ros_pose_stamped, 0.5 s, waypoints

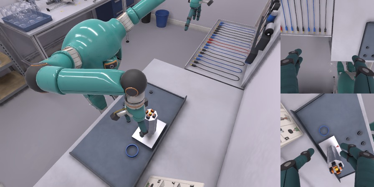R 557 -328 196, -3 1 -100, -90 43 3, 68, tips 0 -43 146, 12 42 147, -12 41 147. L 485 348 301, 0 0 -100, 0 -100 0, 126, tips 0 75 145, 12 -74 147, -12 -74 147. Base. Camera 748 -564 728, -38 54 -76, 83 55 -2
right_pose: {position: {x: 0.5571, y: -0.3276, z: 0.1959}, orientation: {x: 0.536, y: -0.844, z: -0.013, w: 0.008}}
right_gripper: {position: 0.0675}
right_thumb: {thumb_x: 0.0000, thumb_y: -0.0430, thumb_z: 0.1455}
right_index: {index_x: 0.0115, index_y: 0.0418, index_z: 0.1467}
right_middle: {middle_x: -0.0115, middle_y: 0.0414, middle_z: 0.1468}
left_pose: {position: {x: 0.4847, y: 0.3484, z: 0.3007}, orientation: {x: 1.000, y: 0.001, z: 0.000, w: 0.001}}
left_gripper: {position: 0.1261}
left_thumb: {thumb_x: 0.0000, thumb_y: 0.0751, thumb_z: 0.1455}
left_index: {index_x: 0.0115, index_y: -0.0741, index_z: 0.1465}
left_middle: {middle_x: -0.0115, middle_y: -0.0741, middle_z: 0.1465}
base: {forward: 0.0000, left: 0.0000, turn_left: 0.000}

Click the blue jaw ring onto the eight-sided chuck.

right_pose: {position: {x: 0.5527, y: -0.3671, z: 0.0921}, orientation: {x: 0.571, y: -0.821, z: -0.002, w: -0.001}}
right_gripper: {position: 0.0681}
right_thumb: {thumb_x: 0.0000, thumb_y: -0.0433, thumb_z: 0.1455}
right_index: {index_x: 0.0115, index_y: 0.0419, index_z: 0.1469}
right_middle: {middle_x: -0.0115, middle_y: 0.0417, middle_z: 0.1467}
left_pose: {position: {x: 0.4849, y: 0.3484, z: 0.3009}, orientation: {x: 1.000, y: 0.001, z: 0.000, w: 0.000}}
base: {forward: -0.0001, left: -0.0001, turn_left: 0.000}
